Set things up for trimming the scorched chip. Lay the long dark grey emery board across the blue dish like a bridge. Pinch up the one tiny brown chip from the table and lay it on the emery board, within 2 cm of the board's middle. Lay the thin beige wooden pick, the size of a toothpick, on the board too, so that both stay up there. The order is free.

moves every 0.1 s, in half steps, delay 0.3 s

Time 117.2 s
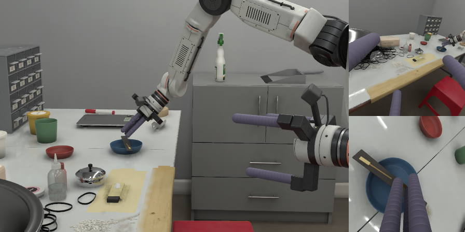C513 R456621676430570485432429484012e537498637 L536562467423507564558466574116e668513397

R502496500
hold
hold
hold
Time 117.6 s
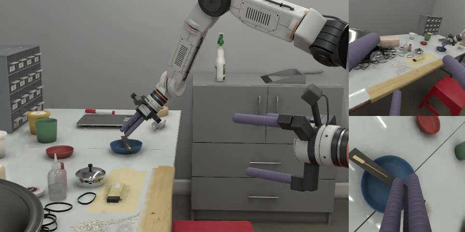C513 R456621677431571485431429485012e537499637 L536561467423507564558466574116e668513397

hold
R503496497
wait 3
R502504500
R500512498
R500518498
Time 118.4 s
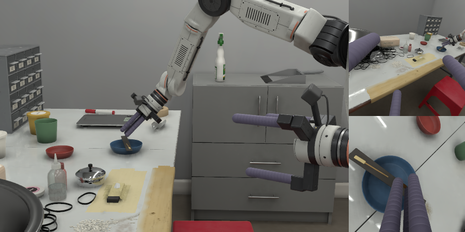C513 R456621677431571485431429485012e537498637 L536562467423507564558466574116e668513397

R502518500
R502512500
R501504498
hold
